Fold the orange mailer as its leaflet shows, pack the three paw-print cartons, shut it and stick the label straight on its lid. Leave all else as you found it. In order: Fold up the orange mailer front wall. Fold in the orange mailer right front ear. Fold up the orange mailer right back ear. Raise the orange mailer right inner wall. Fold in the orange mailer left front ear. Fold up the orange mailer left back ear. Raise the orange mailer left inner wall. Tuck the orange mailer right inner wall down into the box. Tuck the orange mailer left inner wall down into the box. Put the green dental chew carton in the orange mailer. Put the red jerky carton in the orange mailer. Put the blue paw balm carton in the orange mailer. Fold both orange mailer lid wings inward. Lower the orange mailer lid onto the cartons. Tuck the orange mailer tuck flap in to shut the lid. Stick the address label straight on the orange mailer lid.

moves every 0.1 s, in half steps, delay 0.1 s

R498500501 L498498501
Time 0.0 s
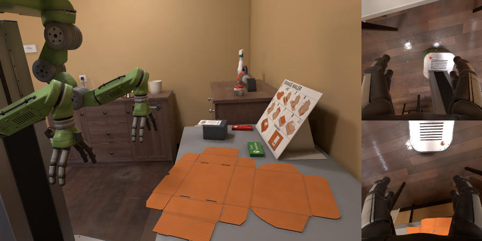C516 R405587425500600500531500595126t518426647i518574647m482574647r482426647e331545418 L453587503500600500469500405126t518574647i518426647m482426647r482574647e378543513

L517482493
L547458483
L568440477
L574434476
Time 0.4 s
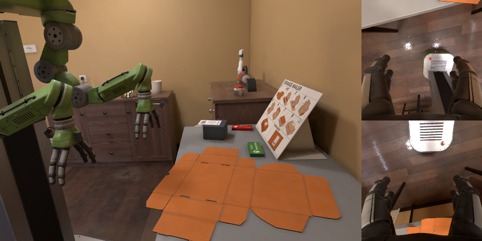C516 R405587425500600500531500595126t518426647i518574647m482574647r482426647e331545418 L461580501500600500469500405126t518574647i518426647m482426647r482574647e388538512

L574434476
L574432476
L553448482
L523474492
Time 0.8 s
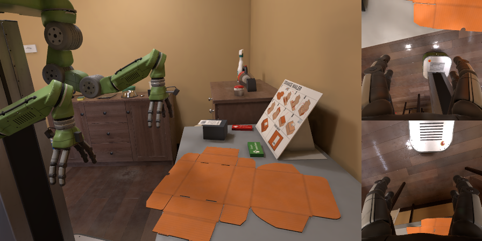C516 R405588425500600500531500595126t518426647i518574647m482574647r482426647e331545418 L475568496499600500469500405126t518574647i518426647m482426647r482574647e401530509

hold
L496498501
R498498501
hold
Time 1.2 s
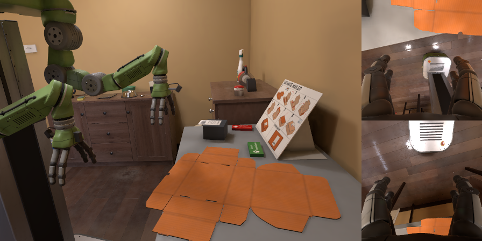C516 R405587425500600500531500595126t518426647i518574647m482574647r482426647e331545418 L476567496500600500469500405126t518574647i518426647m482426647r482574647e404528508

B501500500
B506502499
B516505499
B528509498
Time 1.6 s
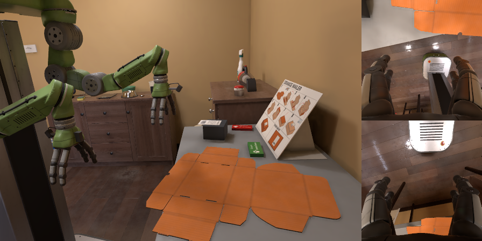C516 R406587425500600500531500595126t518426647i518574647m482574647r482426647e332545418 L477567495500600500469500405126t518574647i518426647m482426647r482574647e405528508

B538512497
B546514496
B552516495
B555517495
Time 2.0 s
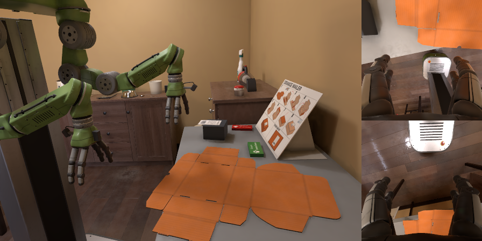C516 R427587424500600500532500595126t518426647i518574647m482574647r482426647e353545418 L498567493500600500468500405126t518574647i518426647m482426647r482574647e426528507

B556517495
B554516495
B550515496
B544514496
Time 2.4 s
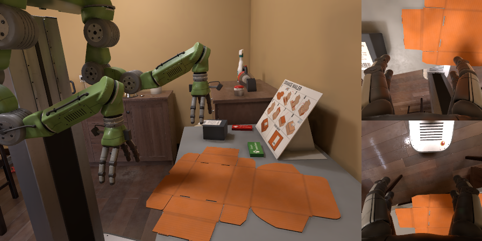C516 R450587422500600500534500594126t518426647i518574647m482574647r482426647e375545417 L523567491500600500466500406126t518574647i518426647m482426647r482574647e450528505

B536511497
B526508498
B515505499
hold
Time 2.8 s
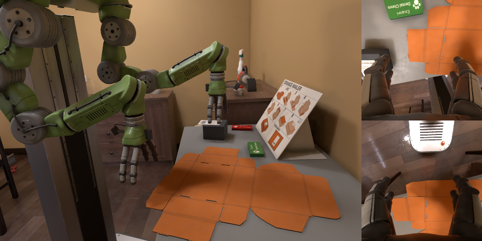C516 R462588421499600500534500594126t518426647i518574647m482574647r482426647e387545417 L536567489500600500466500406126t518574647i518426647m482426647r482574647e462528505

hold
hold
hold
hold
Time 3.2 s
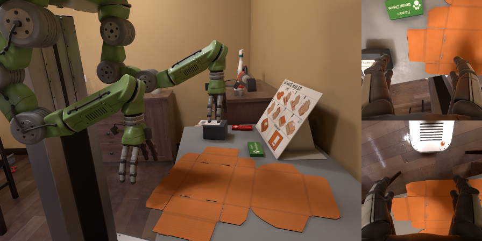C516 R461587421500600500534500594126t518426647i518574647m482574647r482426647e387545417 L534567489500600500466500406126t518574647i518426647m482426647r482574647e463528505

hold
hold
hold
hold
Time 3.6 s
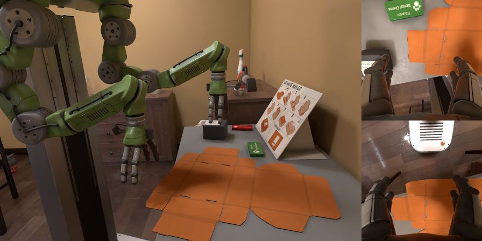C516 R462588421500600500534500594126t518426647i518574647m482574647r482426647e388545417 L535567489500600500466500406126t518574647i518426647m482426647r482574647e463528505

L496498501
R498508501e502510499 L498508501e502510499
R500526500e502526499 L500524500e502524499
R500540500e500538500 L500538500e500538500
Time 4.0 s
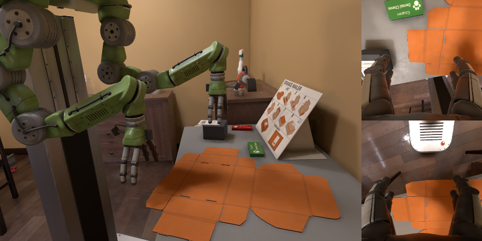C516 R462590421500600500534500594126t518426647i518574647m482574647r482426647e388547417 L535569489500600500466500406126t518574647i518426647m482426647r482574647e463530505

R500540500e500542500 L500540500e500542500
R498532501e500534500 L498532501e500534500
Re500518500 L496516501e500518500
hold
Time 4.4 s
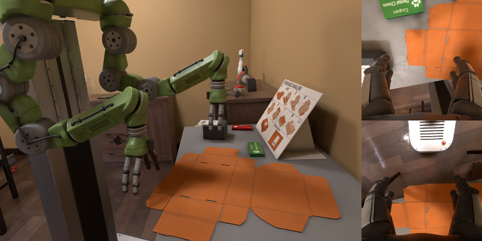C516 R462596421500600500534500594126t518426647i518574647m482574647r482426647e388554417 L535576489500600500466500406126t518574647i518426647m482426647r482574647e463537505

R498500501
hold
hold
R507498504499484496500t500502500i500498500m500498500r500502500 L497500495500536500500t500498500i500502500m500502500r500498500e499496498
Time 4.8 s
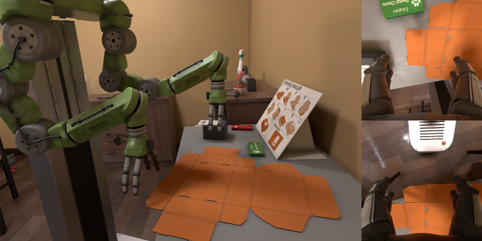C516 R462597421500600500534500594126t518426647i518574647m482574647r482426647e388554417 L535576489500600500466500406126t518574647i518426647m482426647r482574647e463537505

R517496508496470493500t500508500i500492500m500492500r500508500 L493502489501570502500t500492500i500508500m500508500r500492500e497492497
R519496509495464491500t500512500i500488500m500488500r500512500 L491504488502584501500t500488500i500512500m500512500r500488500e495492495
R519498509495462491500t500511500i500489500m500489500r500511500 L490506486502584501500t500489500i500511500m500511500r500489500e495498497
R517498508494462491500t500508499i500489499m500489499r500511499 L488506485501584502500t500492500i500511500m500511500r500489500e495504495
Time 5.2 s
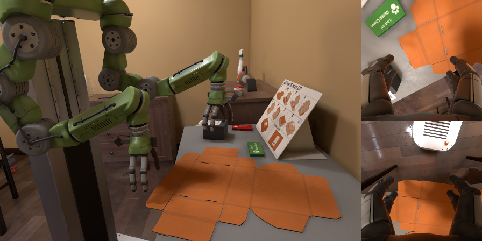C516 R466596423505600498510502599108t518438647i518562647m482562647r482438647e389554416 L534577487499600502422500438109t518562647i518438647m482438647r482562647e462536504

R515498510494464491500t500506500i500489500m500489500r500511500 L487506481501584502500t500494500i500511500m500511500r500489500e495504495
R513498511494464493500t500505500i500489500m500489500r500511500 L486508479502584499500t500495500i500511500m500511500r500489500e490506494
R511498511494466493500t500506500i500488500m500488500r500512500 L485510475502584499500t500495500i500511500m500511500r500489500e490508494
R509498510494466491500t500507500i500489500m500489500r500511500 L483512474502584499500t500493500i500511500m500511500r500489500e488508495
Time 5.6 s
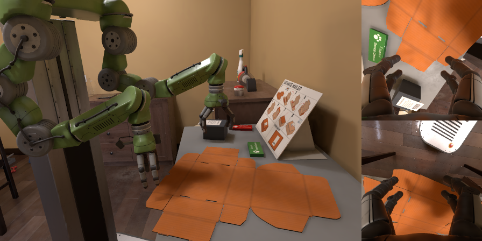C516 R470596425511599495484506599087t518445647i518549647m482549647r482451647e389554416 L531579483500600503400500494088t518555647i518451647m482451647r482549647e460537503

R507498511492466492500t500508500i500490500m500490500r500511500 L482512472502586499500t500492500i500511500m500511500r500489500e484506496
R503500512492466492500t500509500i500495500m500495500r500505500e497498497 L481512468500584500500t500491500i500505500m500505500r500495500e488514495
R502500514492466492500t500509500i500496500m500496500r500504500 L479512466500584500500t500491500i500505500m500505500r500495500
R501502512492466492500t500509500 L476516465502584499500t500491500
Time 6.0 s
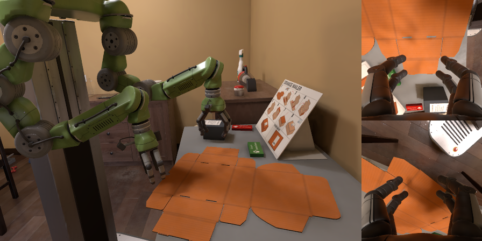C516 R471596427518598493461514591068t518456647i518540647m482540647r482460647e387555414 L527582476502600503415500553069t518544647i518460647m482460647r482540647e457540502

R501500512490466492500i500485498m500485498r500515498 L475516461502586499500t500499500i500508499m500508499r500492499
R499504513488466493500t500501500i500499500m500499500r500501500 L475516461502586499500t500487498i500523495m500523495r500477495
R501504512488464493500t500501500 L477514461499588498500t500498500i500502500m500502500r500498500
R501504512488464493500 L475514461499596498500i500493501m500493501r500507501
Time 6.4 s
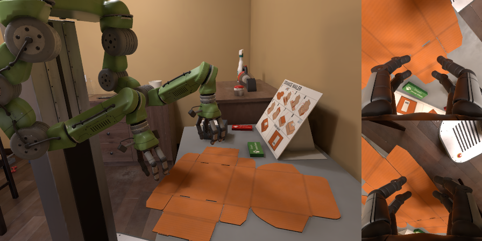C516 R472597429525596490440523577058t518461647i518535647m482535647r482465647e385555412 L523585468505600502463500593043t518534646i518475645m482475645r482525645e454546501

R501506512485466492500 L475512461499602498500
R499508513485466492500 L476514463499592498500
R499508513485466492500 L482518465500576500500
R499510513485468492500 L496530470501546502500
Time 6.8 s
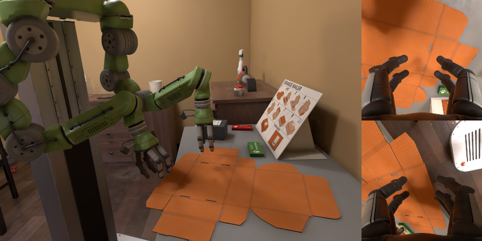C516 R473598432532594488427533559060t518462647i518538647m482538647r482463647e383555410 L519588461507600499521500598059t518538647i518463647m482463647r482537647e453550500

R501514512483470490500 L513544472501518504500
R502518514483470490500 L539566469502504508500
R500522515483470490500 L556576468503500510500
R500516508488482493500 L542552480502498506500
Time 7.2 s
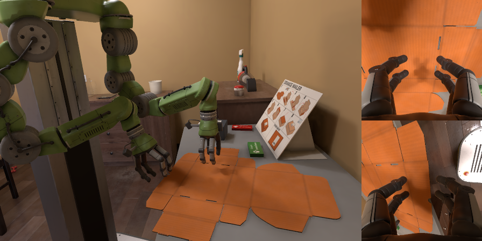C516 R473601434541590485418544537060t518462647i518538647m482538647r482463647e381555406 L523599454502600500535500593060t518538647i518462647m482462647r482538647e457552496

L517520493
hold
hold
Le504510499
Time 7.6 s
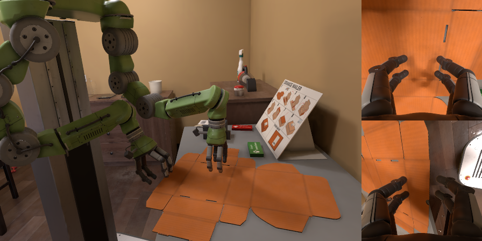C516 R473602435544588483417547531060t518462647i518538647m482538647r482463647e381556404 L527604452500600500535500594060t518538647i518462647m482462647r482538647e463553493

hold
hold
hold
R499498502500498500500
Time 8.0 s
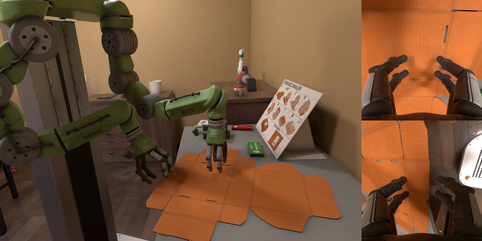C516 R473603435544588483417547531060t518462647i518538647m482538647r482463647e381556405 L527604452500600500535500594060t518538647i518462647m482462647r482538647e463553493

hold
hold
hold
hold
R507528496 L500520500
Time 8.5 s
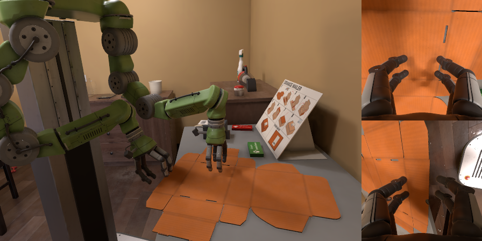C516 R473602435544588484417547530060t518462647i518538647m482538647r482463647e381556404 L527604452500600500535500594060t518538647i518462647m482462647r482538647e463553493

R515552494 L500538500
R528542488 L498540501
R536510486 L497530503
R532472487 L495532505
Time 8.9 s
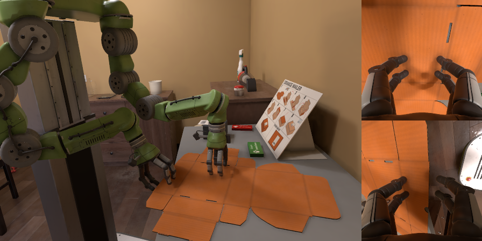C516 R477609434544588484417547530060t518462647i518538647m482538647r482463647e382558407 L528608452501600500535500594059t518538647i518463646m482463646r482538646e463554493

R527444491 Li500499501
R534432489 Lm500499501
R548434485 Li500499502
R561442481i500495500m500495500 L495532505m500498501
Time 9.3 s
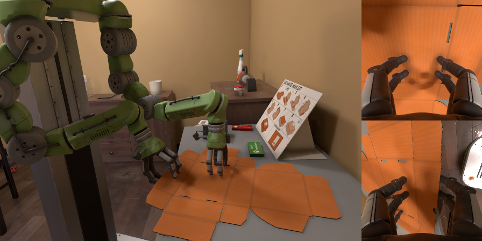C516 R483599431544588484417547530065t518462647i518543647m482543647r482463647e387557412 L528608452501600500534500594060t519538646i518463646m482463646r482538646e463555493

R568454477i500493499m500493499 Li500498502
R576472473m500492499
R580490472i500492499m500491499 Lr500501501
R578512473i500493500 Li500498502
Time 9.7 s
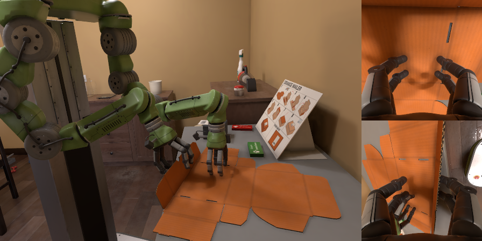C516 R494592427544588484417547530063t518462647i518541646m482541646r482463647e396557416 L528608452501600499534500594060t519538646i518462646m482462646r482538646e463554493

R570526475i500493500m500493500
R545522484
R523510492 Lm500498501
hold
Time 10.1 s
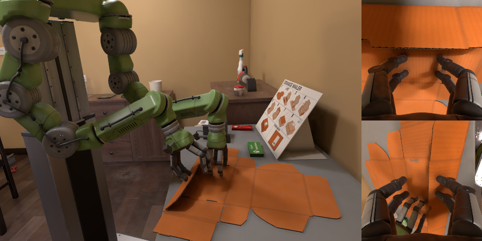C516 R506595422543589484417546531060t518462647i518538646m482538646r482462647e407558419 L528608452501600499534500594060t519538646i518462646m482462646r482537646e463554493

R500502500 Li500498502
R464486514 Lr500502502
R425476529501500502500i500496500
R402504537506500515500m500499501 Lm500498501
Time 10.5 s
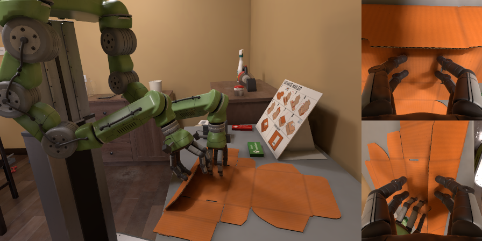C516 R504593423544588484417547530057t518462647i518535646m482535646r482462647e404558418 L528608452501600499534501594059t519538647i518462646m482462647r482537646e463554493

R406538536509500527500i500501501 Li500498502
R440538524508500521500i500504501m500503501 Li500497502
R478518510i500504500m500504500
R497506503501500504500 Lm500497500r500503501
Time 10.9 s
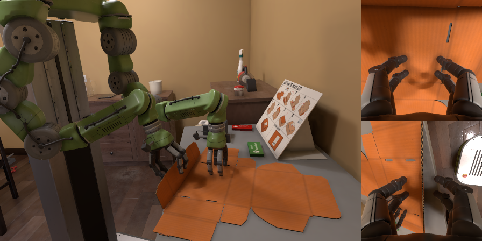C516 R485597430534593488412536532058t518462647i518535647m482535647r482462647e394557415 L528608452501600499534500594059t519538647i518462646m482463647r482537647e463555493

hold
Ri500501500 Lt499501500
hold
hold
R506502500 Lt500501500
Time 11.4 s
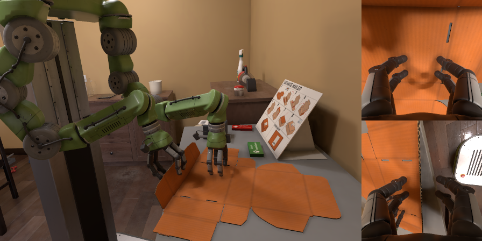C516 R485597430533594488412535532060t518462647i518538647m482538647r482462647e394557415 L528608452501600499534500594060t518538647i518462646m482461647r482538646e463555493

R508502500 Li500496502
hold
Lr500504501
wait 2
Rt500519500i500487501m500486500r500513501 Lm500499500
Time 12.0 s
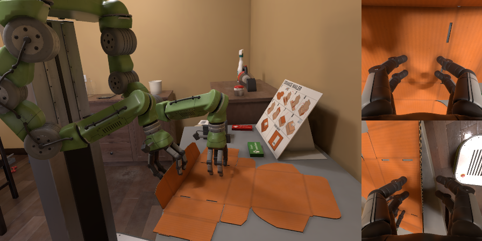C516 R485597430533594488412535532060t518462647i518538647m482538647r482462647e394557415 L528608452501600499534501594060t518538646i518463646m482461647r482538646e463555493

Rt500523499i500485499m500485499r500515499
Rt500523499i500485499m500485499r500516499 Li500495502
Rt500522496i500485498m500485498r500516498 Li500495503r500504502
Ri500486498m500486498r500514498
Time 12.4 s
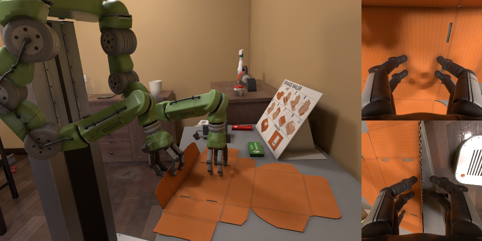C516 R485597430533594488412535532015t518490646i518521646m482521646r482480646e394557415 L528608452501600499534501594060t518538646i518463646m482461647r482538646e463554493

Ri500486497m500486497r500514497
Rt500509497i500486497m500486497r500514496 Lt501501500m500501500
Rt500509496i500486496m500486496 Lt501500500i500494502
Rt500511495i500486495m500485495
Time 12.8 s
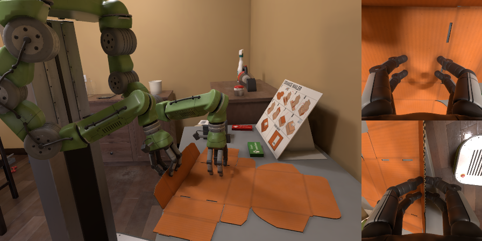C516 R485597430533594488412535532000t518496645i518511645m482511645r482495643e394557415 L528608452501600499534501594060t519539647i518463647m482461647r482538647e463554493

Rt500512493i500486494r500505498 Lt500499500
Rt500514493r500509497 Li500494502r500505502
Rt500515491r500512495
Rt500516491r500514494 L495528503
L495506503
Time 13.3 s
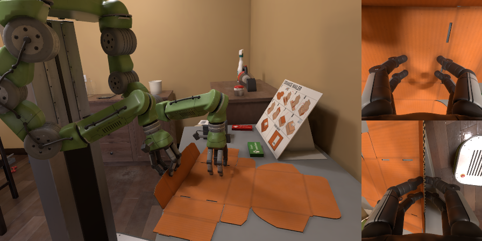C516 R485597430533594488412535532000t518497645i518510645m482510646r482497643e394557415 L528608452501600499534501594060t519538647i518462647m482462647r482537647e463555493

R503504495e500498500 L493484498i500493502e499500496
R497504468500504500500e485490500 L491478467r500505500e508494483
R491504444500506500500 L492482440i500501499r500499499e514486469
R489502453 L491500453i500505498r500497498e510490477
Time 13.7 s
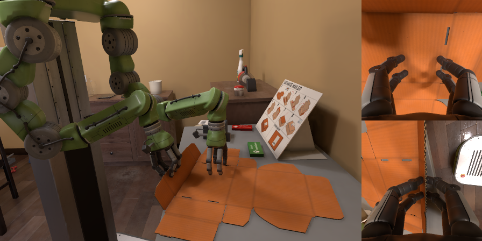C516 R485598426532594488412534533000t518498644i518511646m482512646r482498643e392555415 L527605448500600500535500594066t519538647i518456649m482462647r482542648e464553490

L493514481r500496499e504500491
L496528499i500503499e498510501
L499536502
L499528502
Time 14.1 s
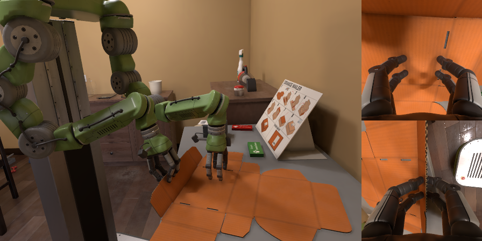C516 R484598422532594488412534534000t518498644i518512646m482512646r482498643e391556416 L526608443501600500535500594060t519538647i518462646m482462646r482539646e465554489

L499526504
hold
hold
Rt500480502i500511500m500511500r500487503 Lr500498501
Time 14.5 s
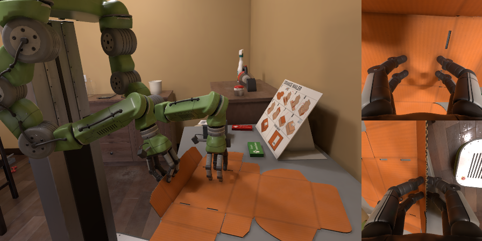C516 R484598422532594488413534534000t518498644i518512646m482512646r482498643e391556416 L526608443501600499535500594060t519538646i518462646m482462646r482539646e465554489

Rt500481502i500510499m500510499
Rt500482501r500487503 Lt499500501i500500502
Rt500477501i500513500m500513500r500486502
Rt500480501i500515501m500515501r500487501 Lm500499501
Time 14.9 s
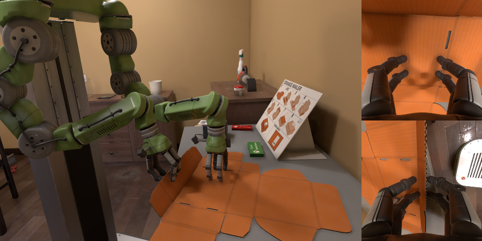C516 R484598422532594488413535534024t518481646i518520645m482520645r482487646e391556416 L526608443501600499535500594060t519538646i518462646m482462646r482539646e465554489

Rt500486501i500515501m500515501r500487501 Lt499500500r500498501
Rt500496500i500510501r500487500
Rr500487500 Lr500497501
hold
